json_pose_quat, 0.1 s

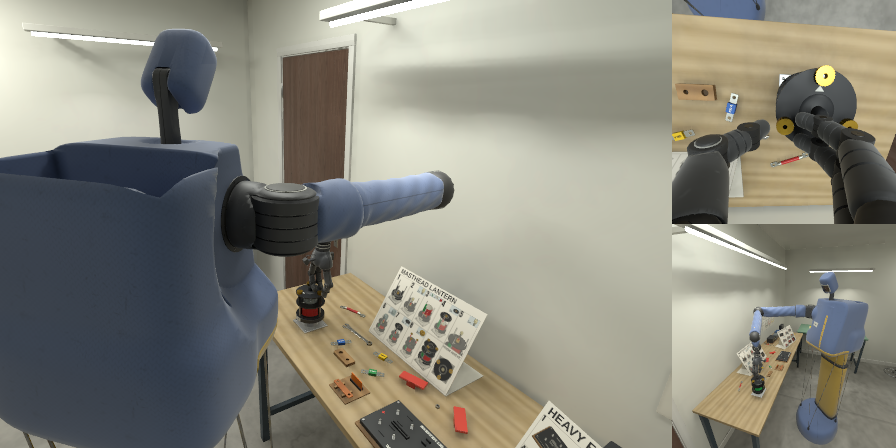R 717 -147 1034, 4 4 -100, 72 70 5, 32, tips 0 -30 178, 15 24 178, -15 24 178. Base. Camera -627 -501 1780, 92 21 -32, 23 -97 3
{"arm": {"position": [0.717, -0.147, 1.034], "rotation": [0.010, 0.389, 0.921, 0.023], "gripper": 0.032, "thumb": [0.000, -0.030, 0.178], "index": [0.015, 0.024, 0.178], "middle": [-0.015, 0.024, 0.178]}, "base": [0.000, 0.000, 0.000]}

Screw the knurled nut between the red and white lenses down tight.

{"arm": {"position": [0.717, -0.147, 1.038], "rotation": [0.004, 0.188, 0.982, 0.025], "gripper": 0.027, "thumb": [0.000, -0.026, 0.177], "index": [0.015, 0.024, 0.179]}, "base": [0.000, 0.000, 0.001]}
